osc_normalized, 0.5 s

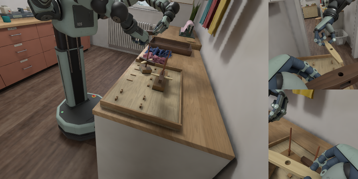R 583 6 1062, -33 48 -81, 82 57 0, 6, tips 15 24 91, 15 50 92, 5 37 54, -8 36 47. L 547 188 1096, -45 -45 -78, -71 71 0, 17, tips 11 -24 104, 19 -54 106, 5 -53 105, -8 -36 47. Base. Camera 968 -562 1255, -46 69 -57, 77 62 12

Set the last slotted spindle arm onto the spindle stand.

[0.089, 0.307, 0.133, 0.002, 0.012, 0.243, 1.00, 0.000, 0.000, 0.000, 0.000, 0.000, 0.000, 0.000, 0.000, 0.000, 0.000, 0.000, 0.000, -0.019, 0.000, 0.005, 0.000, -0.004, -0.012, 0.94, 0.000, 0.000, 0.000, 0.000, 0.000, 0.000, 0.000, 0.000, 0.000, 0.000, 0.000, 0.000, 0.000, 0.000, 0.000]
